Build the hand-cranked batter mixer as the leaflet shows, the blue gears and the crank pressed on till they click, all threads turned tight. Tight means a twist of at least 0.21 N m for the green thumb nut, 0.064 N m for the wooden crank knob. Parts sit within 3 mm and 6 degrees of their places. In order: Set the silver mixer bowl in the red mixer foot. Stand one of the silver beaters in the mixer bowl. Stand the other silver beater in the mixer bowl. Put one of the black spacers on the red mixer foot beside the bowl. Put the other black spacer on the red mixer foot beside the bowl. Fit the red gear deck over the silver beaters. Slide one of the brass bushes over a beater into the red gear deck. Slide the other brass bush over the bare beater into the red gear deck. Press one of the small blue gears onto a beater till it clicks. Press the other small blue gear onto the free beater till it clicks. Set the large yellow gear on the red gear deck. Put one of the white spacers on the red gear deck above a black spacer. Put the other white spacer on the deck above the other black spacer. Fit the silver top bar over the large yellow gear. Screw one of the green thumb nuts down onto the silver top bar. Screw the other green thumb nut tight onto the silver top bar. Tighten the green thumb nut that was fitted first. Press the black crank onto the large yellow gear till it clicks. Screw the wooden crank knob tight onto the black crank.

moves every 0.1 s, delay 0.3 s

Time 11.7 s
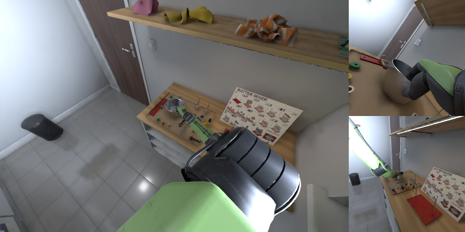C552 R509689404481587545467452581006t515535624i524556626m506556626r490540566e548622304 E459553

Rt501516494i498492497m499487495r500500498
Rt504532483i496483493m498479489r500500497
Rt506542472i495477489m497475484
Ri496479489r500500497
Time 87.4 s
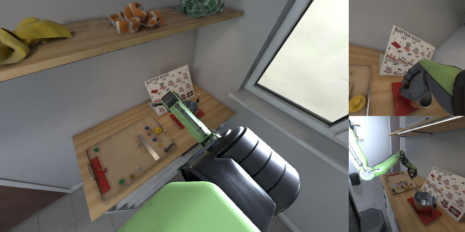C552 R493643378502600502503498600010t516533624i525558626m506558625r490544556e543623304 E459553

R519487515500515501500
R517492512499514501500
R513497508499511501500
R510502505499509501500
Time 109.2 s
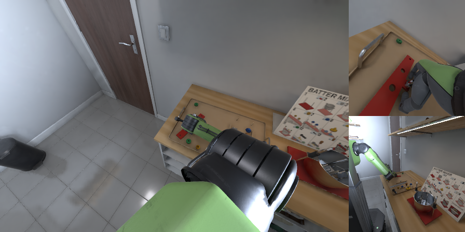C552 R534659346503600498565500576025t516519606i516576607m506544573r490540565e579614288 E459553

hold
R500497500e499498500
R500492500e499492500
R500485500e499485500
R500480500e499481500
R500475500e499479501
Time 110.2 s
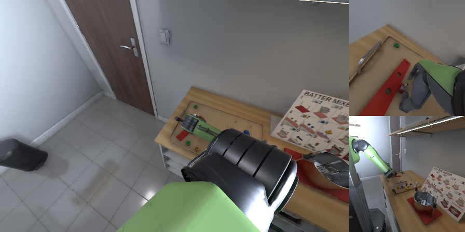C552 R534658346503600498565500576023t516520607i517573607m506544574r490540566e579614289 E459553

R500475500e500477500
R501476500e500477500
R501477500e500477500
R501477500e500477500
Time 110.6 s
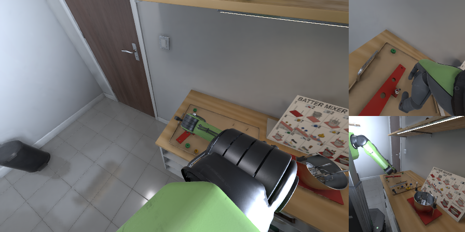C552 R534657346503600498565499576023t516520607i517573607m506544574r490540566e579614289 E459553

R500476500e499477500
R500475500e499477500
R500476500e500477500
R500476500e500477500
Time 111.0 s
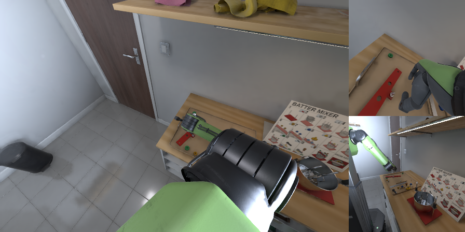C552 R534658346503600498565499576023t516520607i517573607m506544574r490540566e579614289 E459553

R501476500e500477500
R500476500e500477500
R500480500e500478499
R500486500e499481498
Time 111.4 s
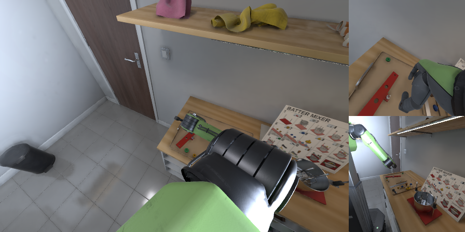C552 R534658346503600498565500576023t516520607i517573607m506544574r490540566e579614289 E459553

R500492499e499487497
hold
R500499500
hold
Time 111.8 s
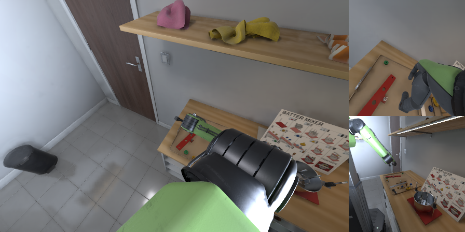C552 R534659347503600498565500576023t516520607i517573607m506544574r490540566e579614288 E459553

hold
hold
B500500502
B500500507
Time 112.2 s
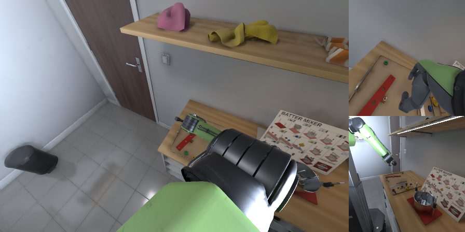C552 R534659346503600497565500576023t516520607i517573607m506544574r490540566e579614288 E459553

B500500515
B500500525
B500500534
B500500542
R498500500 B500500549
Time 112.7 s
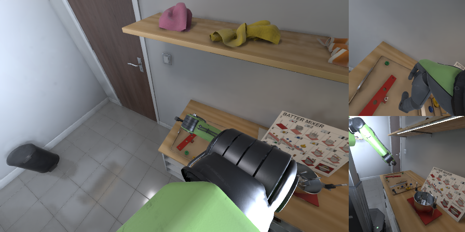C552 R534659347503600498565500576023t516520607i517573607m506544574r490540566e579614288 E459553

B500500557
B500500563
R499499500500500500500 B500500569
B500500575
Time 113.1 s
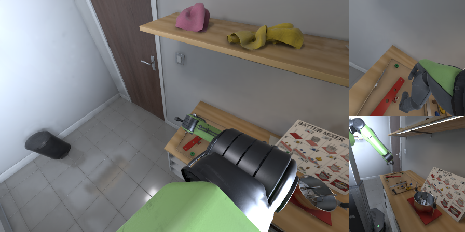C552 R534659347503600497565500576023t516520607i517573607m506544574r490540566e579615288 E459553

B500500580
B500500582
B500500584
B500500587
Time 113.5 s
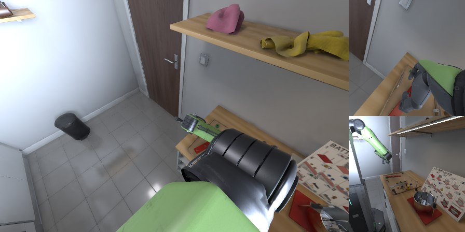C552 R533659347503600497565500576023t516520607i517573607m506544574r490540566e578615288 E459553

B500500589
B500500589
B500500588
B500500586
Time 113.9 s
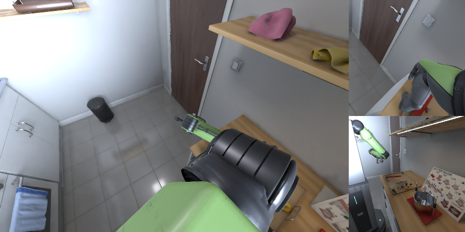C552 R533659347503600497565500576023t516520607i517573607m506544574r490540566e578615288 E459553

B500500584
B500500579
B500500575
B500500570
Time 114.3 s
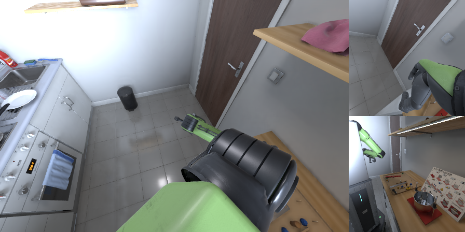C552 R533659347503600497565500576023t516520607i517573607m506544574r490540566e578615288 E459553

B500500564
B500500557
B500500550
B500500543
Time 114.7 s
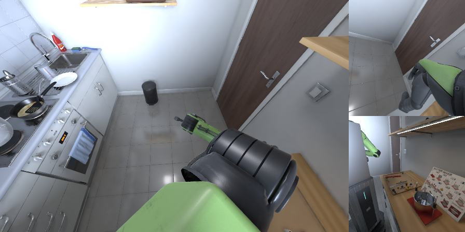C552 R533659347503600497565500576023t516520607i517573607m506544574r490540566e578615288 E459553

R501500499 B500500535
B500500526
B500500516
B500500508
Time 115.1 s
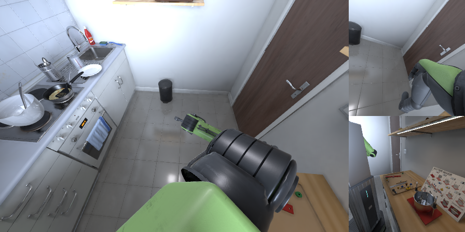C552 R534659347503600497565500576023t516520607i517573607m506544574r490540566e579615288 E459553

B506500502
B518500500
B533500499
B546500499
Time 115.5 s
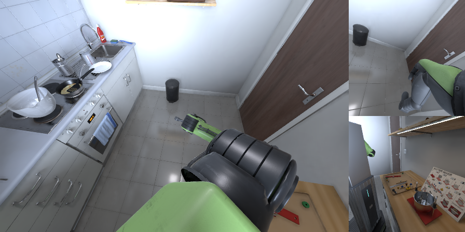C552 R534659346503600497565500576023t516520607i517573607m506544574r490540566e579615288 E459553

R497502504499500499500 B556500499
B562500499
B563500499
B560500500
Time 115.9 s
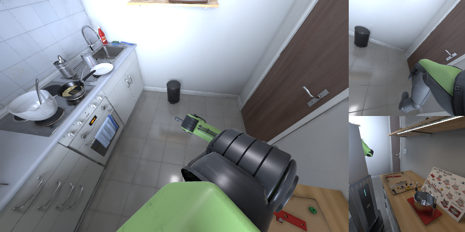C552 R533659347502600498565500576023t516520607i517573607m506544574r490540566e578615289 E459553

B554500500
B544500500
B530500500
B514500500
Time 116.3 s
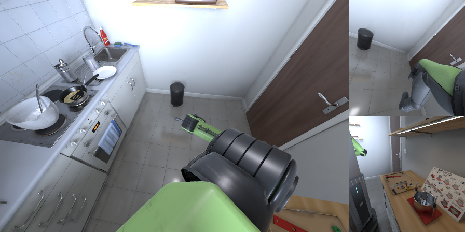C553 R534659346503600497565500576023t516520607i517573607m506544574r490540566e579615288 E459553

B503500497
B499500490
B499500482
B500500473
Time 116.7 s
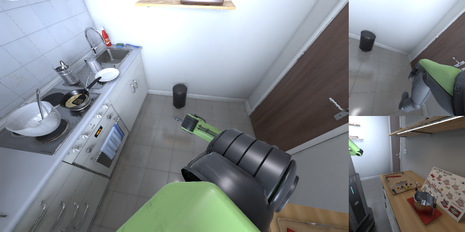C553 R534659346504600497565500576023t516520607i517573607m506544574r490540566e580614287 E459553

B500500466
R500500500 B501500458
B500500451
B500500443
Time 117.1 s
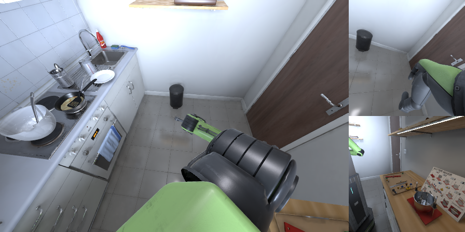C552 R534659346503600497565500576023t516520607i517573607m506544574r490540566e579615288 E459553

R501500499500501500500 B500500437
B500500432
R500500500 B500500427
B500500422
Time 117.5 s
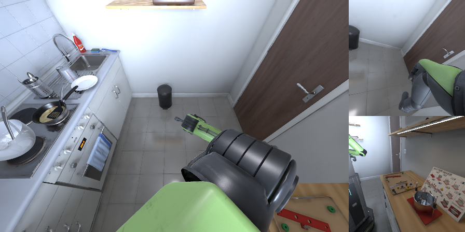C552 R534659346503600497565500576023t516520607i517573607m506544574r490540566e579615288 E459553

B500500418
B500500415
B500500413
B500500412
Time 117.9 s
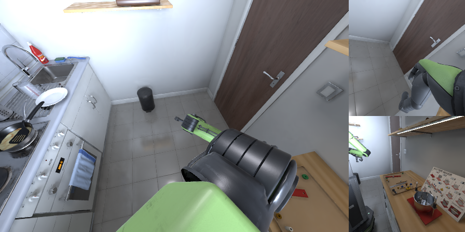C552 R534659346503600497566500575023t516520607i517573607m506544574r490540566e579615288 E459553

B500500411
B500500411
B500500412
B500500414
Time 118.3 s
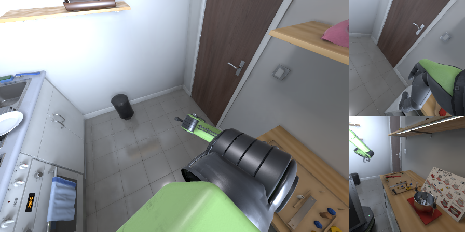C552 R534659346503600497566500575023t516520607i517573607m506544574r490540566e579615288 E459553

B500500416
B500500419
B500500423
B500500428
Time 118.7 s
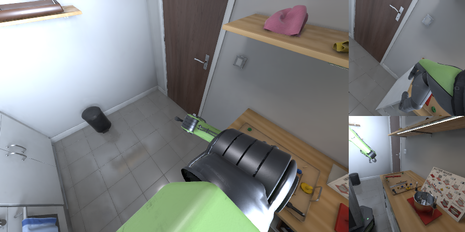C552 R534659346503600497566500575023t516520607i517573607m506544574r490540566e579615288 E459553

B500500434
B500500440
B500500447
B500500454
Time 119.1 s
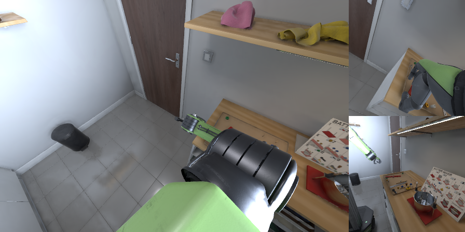C552 R534659346503600497566500575023t516520607i517573607m506544574r490540566e579615288 E459553

B500500461
B500500468
B500500477
R499500501 B500500485
